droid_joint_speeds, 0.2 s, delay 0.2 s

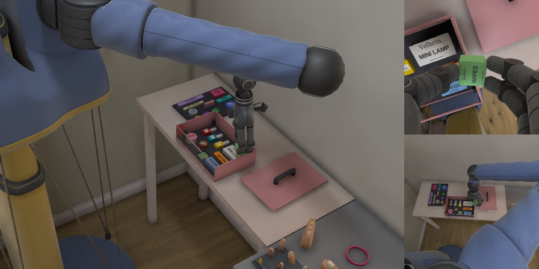R joints 85 57 -116 121 -69 -20 -89, 548 -362 142, -1 -8 -100, -49 -87 7, 32, tips 0 -27 176, 15 28 178, -15 28 178. Torso joints 927. Camera -454 -1245 1325, 51 56 -65, 76 -65 4

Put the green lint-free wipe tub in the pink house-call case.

[-0.06, -0.57, -0.11, 0.09, -0.08, -0.12, 0.11, 0.89, 0.000, 0.000, 0.000, 0.000, 0.000, 0.000, 0.000, 0.000, 0.000, -0.001]
